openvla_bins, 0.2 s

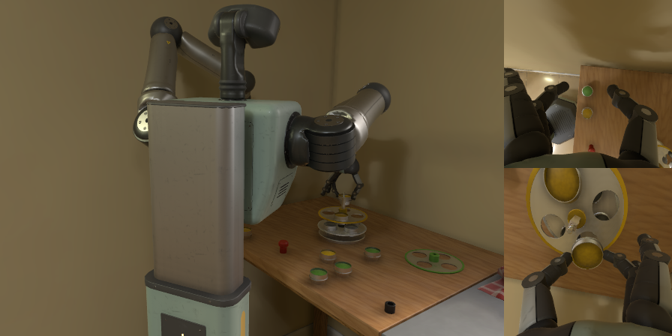R 351 99 1565, -2 97 23, -84 -14 53, 44, tips 0 -33 145, 23 79 145, 0 29 146, -23 78 145. L -112 -60 1548, -30 76 58, 81 -12 57, 59, tips 0 40 145, 23 -101 131, 0 -38 147, -23 -102 129. Base. Camera 582, 1 -98 -22

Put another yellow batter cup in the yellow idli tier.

128 137 130 128 128 128 59 128 128 128 128 128 128 128 128 128 128 128 128 128 128 128 128 128 128 121 128 128 128 128 128 128 128 128 128 128 128 128 128 128 128
